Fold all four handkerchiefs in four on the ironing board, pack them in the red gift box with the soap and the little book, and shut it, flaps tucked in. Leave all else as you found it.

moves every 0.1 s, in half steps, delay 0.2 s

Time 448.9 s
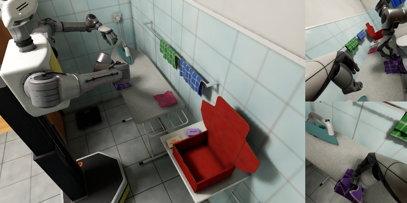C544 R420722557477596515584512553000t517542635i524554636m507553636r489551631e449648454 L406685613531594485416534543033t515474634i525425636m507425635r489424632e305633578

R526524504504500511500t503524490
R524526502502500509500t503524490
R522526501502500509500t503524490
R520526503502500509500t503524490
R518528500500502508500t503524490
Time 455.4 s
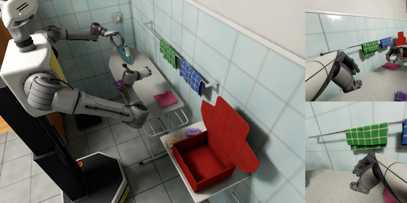C544 R473704533488567573594484530025t515530634i525571635m507571635r489572631e470672400 L426687604547575454412544483027t515471634i525428635m507427635r489427631e308646576

R529490472515520508500 L539506472474478498500t500496500i500503500
R526490475515520506500 L540504470474478498500t500499500i500501500
R526488477517520506500 L542504471474478498500i500499500
R528490478517520508500e480520508 L544506471474478498500
R529492480517520508500 L545506467474478498500i500499500
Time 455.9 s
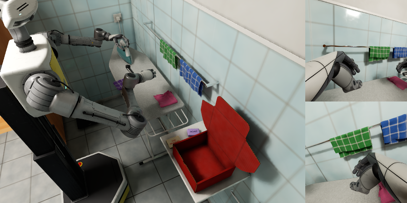C544 R480700528497557582598487513025t515530634i525571635m507571635r489572631e464680393 L437688598556564447417538458025t515470634i525429636m507428635r489427631e310653574

R531490483517520508500 L547506466474478498500
R529490482517520508500e467532519 L549506464474476498500
R529490482517520506500e458540523 L552506463474476498500
R530492484515520506500e459536527 L555506459474478498500
R532492485515520508500e457532533 L557506458474478498500
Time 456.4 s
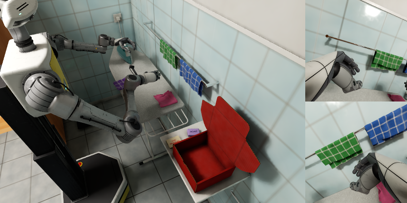C544 R490697524510543590600495492025t515530634i525571635m507571635r489572631e457688391 L452689589569547445430524432026t515471634i525428636m507428635r489427631e315661572

R534492487517520508500e454530539 L562504455474478498500
R534494487517520506500 L562506453474478498500
R533494489517520506500 L565506451474478498500
R533494491517520508500 L567506452474478498500
R532494493517520508500 L567504450474478498500
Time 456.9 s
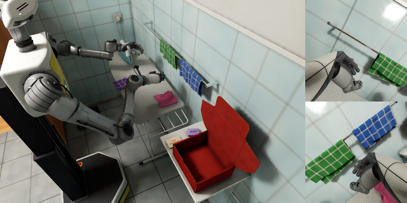C544 R499695521521533592597503476025t515530634i525571635m507571635r489572631e448695395 L468690579579534449444508418026t515471634i525428636m507428635r489427631e326672569

R532492495515520506500 L566506448474478498500
R530494497513520505500 L561506451476480498500
R525496498513516505500 L555504457480484499500
R521496497511512505500 L545502465484486500500
R515498495507510504500e504486536 L533502471488488499500
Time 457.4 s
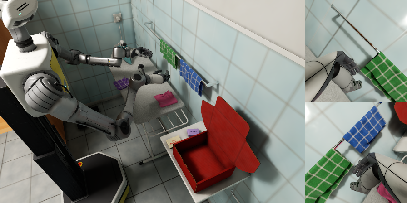C544 R508693521535522591591514462025t515530634i525571635m507571635r489572631e443697402 L486691568588522458459488409026t515471634i525428636m507428635r489427631e343686560

R509498498505508503500e507486532 L521502478492492500500e540524470
R504498499 L513502487496496501500e530518478
L506500493498498500500
R501498496
hold
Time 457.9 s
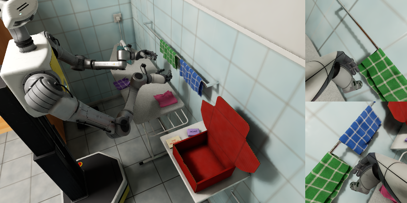C544 R511693521539519590589517457025t515530634i525571635m507571635r489572631e443696404 L492691564591519462465482408026t515471634i525428636m507428635r489427631e350692553

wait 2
R500500498 L501500496
R504500499 L504500499
R510500502 L510500502
R516500504 L513500505
R519500505 L519500506
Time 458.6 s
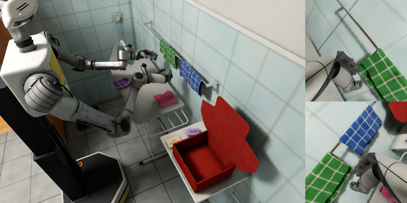C544 R513693522539519590589517457025t515530634i525571635m507571635r489572631e444696405 L493691565591518462465482408026t515471634i525428636m507428635r489427631e351692553

R523500507 L521500509
R523500507 L521498509
R523500505500502500500 L521498509
R521500505 L519500506
R518498504 L517498506
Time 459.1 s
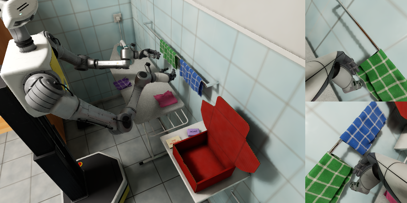C544 R520693525540519590589517457025t515530634i525571635m507571635r489572631e446693408 L499691568591518462465482408026t515471634i525428636m507428635r489427631e357691553

R514500503 L513500505
R512500503e516476530 L512500503
R510498502 L508498502
R508496500 L506498499
L504498499
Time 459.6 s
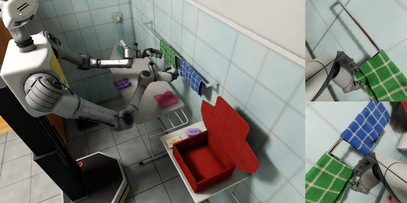C544 R524693527540519590589517457025t515530634i525571635m507571635r489572631e448690411 L503691570591518462465482408026t515471634i525428636m507428635r489427631e361690553

R501496496
R501492496 L499492498
R499486498 L499486496
R499482498 L501482496
R499482498 L499482496e514480518
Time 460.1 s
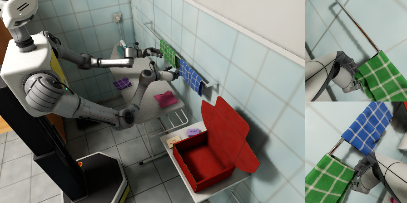C544 R525692527540520590588517457025t515530634i525571635m507571635r489572631e449689411 L504690571591518462465482408026t515471634i525428636m507428635r489427631e362689554

R499482496 L499482496e512480519
R497482495 L499484498e513482515
R497482495 L499484496e514486509
R499482496 L499482496e512486509
R499484498 L497484495e512488509
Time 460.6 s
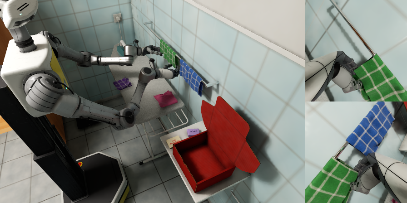C544 R525687527540520590588517457025t515530634i525571635m507571635r489572631e450689411 L504685571591518462465482408026t515471634i525428636m507428635r489427631e362686557

R499488498 L497488495e513490507
R497492495 L499492496e513492505
R497494495 L499494496e514494503
L499496496e512494501
Le512496501
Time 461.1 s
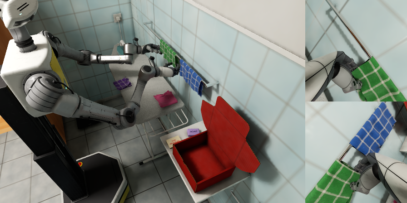C544 R525684527540520590588517457025t515530634i525571635m507571635r489572631e450688411 L504683571591518462465482408026t515471634i525428636m507428635r489427631e362684559

hold
hold
hold
hold
hold
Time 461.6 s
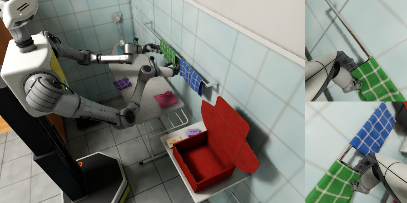C544 R525684527540520590588517457025t515530634i525571635m507571635r489572631e450688412 L504683571591518462465482408026t515471634i525428636m507428635r489427631e362684559

hold
R499498496
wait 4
Rt500502499r500498500 Li500501500r500502500
Rt501507499i500498500m500499500r500495500 Lt500495499i500503499m500501499
Rt501512497i500495499m500497499 Lt500499500i500502500m500501500
Rt501513496i499493498 Lt500498500i500501500r500503500
Rt500509497m500497499r500498500 Lt500494499i500503499m500502500r500505500
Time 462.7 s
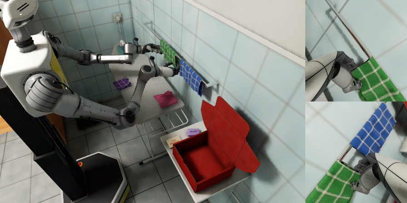C544 R525684527540520590588517457017t516536633i525569635m507570635r489568631e451688412 L504683571591518462465482408022t516468634i525430635m507429635r489429631e362684559

Rt499502500i500498500 Lt500500501i500501500m500501500r500499500
Rt499502500i500499500 Lt500501500r500501500
Rt499503500i500498500m500498500r500499500 Lt500497499i500502500m500501500r500504500
Rt499504499i500497499r500498500 Lt500499500i500501500r500502500
Rt499503499m500497500r500498500 Lt500501500i500499500m500499500
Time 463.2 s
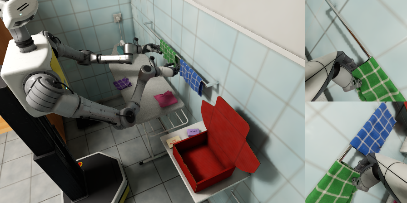C544 R525684527540520590588517457004t518545631i524564634m507567634r489566631e451688412 L504683571591518462465482408019t516466634i525432635m507431635r489433632e362684559

Rt499503499i500498500r500497500 Lt500497500i500502500m500501500r500499500
Rt499502500 Lt501491497i499505498m500503499
Rt499501500 Lt501487496i499507498m500504499
Rt499499501i500499500r500499500 Lt499503501i500499501m500501500
Rt499497502i500500501m500500501r500499500 Lt499505502i501497501m500499500
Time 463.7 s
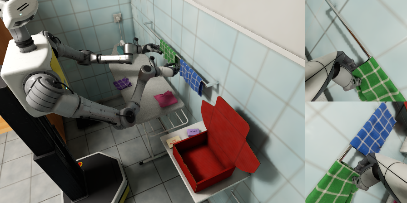C544 R525684527540520590588517457000t518547631i524562634m507564634r489562631e451688412 L504683571591518462465482408006t517458631i524437633m507433634r489433631e362684559

Rt499495502i500501501 Lt499500500i500501500m500501500
Rt499501500i500499500m500498500r500498500 Lt500502502i500501501m500502501r500502500
Rt499501500r500498500 Lt499501501i500499501m500499501
Rt499500500i500499500m500499500r500498500 Lt500496499i500502499m500501499
Rt499497501i500501501 Lt500499500i500501500m500501500
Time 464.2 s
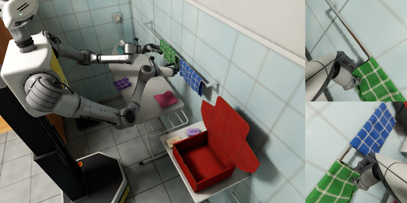C544 R525684527540520590588517457001t518545633i524561634m507563634r489560631e451688412 L504683571591518462465482408012t516462634i525435635m507434635r489435631e362684559

Rt500502499i500499500m500499500r500499500 Lt500497499i500503500m500502500r500502500
Rt500504499i500497499 Lt499503501i500499501m500500501
Rt500504499i500498499r500499500 Lt500502501i500501500m500502500
Rt499501500 Lt500498499i500502499m500501499
Rt499500500 Lt500500501i500501500m500501500
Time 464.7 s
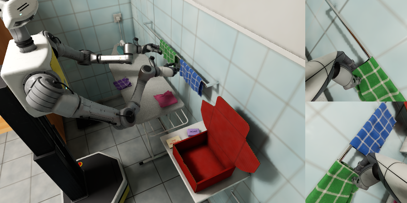C544 R525684527540520590588517457000t518546632i524560634m507562634r489558631e451688412 L504683571591518462465482408009t517461634i525437635m507436635r489437631e362684559

Rt499499500i500500501 Lt500498500i500501500
Rt500503499i500498500m500499500 Lt500495499i500503500m500501500r500502500
Rt500508497i499495498m500497499 Lt500499500i500501500m500502500
Rt500509497i499495498r500499500 Lt500499500m500501500r500504500
Rt500508497 Lt500494498i500503499m500502499r500504500
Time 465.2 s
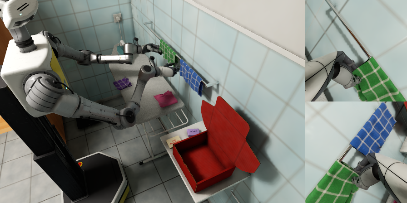C544 R525684527540520590588517457000t518546632i524560635m507560634r489558631e451688412 L504683571591518462465482408002t517457634i525440635m507437635r489438631e362684559

Rt500507497 Lt501488496i499506498m500503499r500504500
Rt500507497 Lt501490497
Rt500507497 Lt500490497i499506498
Rt500507498 Lt501490496m500502499
Rt500507498 Lt501490496i499507497r500501500
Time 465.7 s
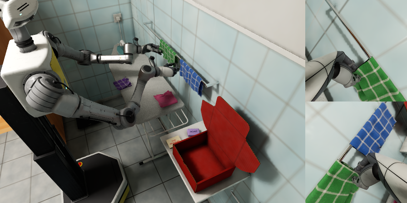C544 R525684527540520590588517457000t518547632i524560635m507560634r489557631e451688412 L504683571591518462465482408000t518454633i525440635m507441634r489444632e362684559

Rt500507498 Lt501490496m500502499
Rt500507497i499494498m499498500 Lt501490496
Rt500508497r500499500 Lt501490497
Rt500508497 Lt501490497
Rt500508497 Lt501490497
Rt500508497 Lt501490496
Rt500508497 Lt500490496
Rt500508497 Lt500490496
Rt500508497 Lt500490496
Rt500508497 Lt500490496
Rt500508497m500498499 Lt500490496
Rt500508497 Lt500490496
R497498495t500508497 Lt500490496
R491496494t500508497 L493498494500500502500t500490496
R486496491499500504500t500508497 L488494491499500504500t500490496
R472490487498498508500t500508497 L476490486496502507500t500490496
R459484482498498510500t500508497e497498505 L463486481495502511500t500490496
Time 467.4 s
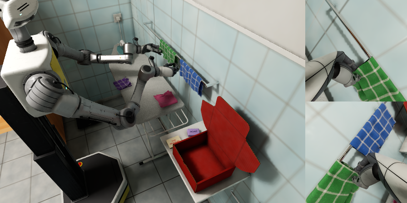C544 R523684526540520589588518457000t518548632i524560635m506558634r489556631e450689411 L503682570591519462466481408000t518453633i525439635m507441634r489444632e361683560

R446480477497498514500t500508497e495500503 L452480477495500513500t500490496
R440478474494498517500t500508497e493502504 L447478473494500517500t500490496
R439476471494496519500t500508497e493502511 L443478470493502521500t500490496
R439474471493496521500t500508497e494498515 L443476470491502522500t500490496
R439474471493496523500t500508497e495496519 L442476468491502522500t500490496
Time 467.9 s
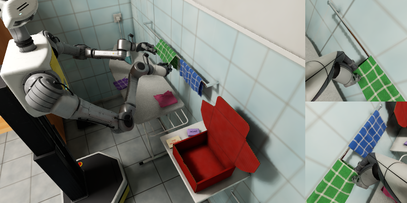C544 R510679521535529589586528458000t518548632i524560635m506558634r489556631e447692407 L490678565587528461469471410000t518453633i525439635m507441634r489444632e352674569

R439474471492496525500t500508497e496496524 L442478468492502525500t500490496
R437480469490496524500t500508497e494496525 L440482466492502525500t500490496
R438484465491498522500t500508497e492498527 L441486462491502522500t500490496
R440486459491498522500t500508497e488498524 L443490456491502522500t500490496
R445490454491500522500t500508497e489500522 L446492450491502522500t500490496
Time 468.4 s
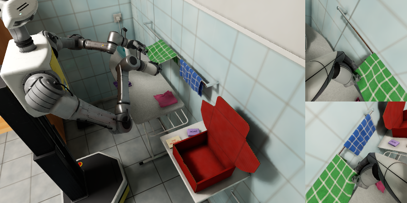C544 R494674513525541588580543457000t518548632i524560635m506558634r489556631e444694408 L475673557580542457475458413000t518453633i525439635m507441634r489444631e344659578

R454494450489500522500t500508497e492498519 L455494446493502523500t500490496
R463498446489500522500t500508497e496498516 L466498445492502525500t500490496
R475502441491498522500t500508497e513492497 L477500439492502525500t500491496
R482506434491498522500t500508497i499493498e535484475 L483504430491500522500t500491496
R491508432489500520500t500508497e550476462 L492506428491500521500t500490497
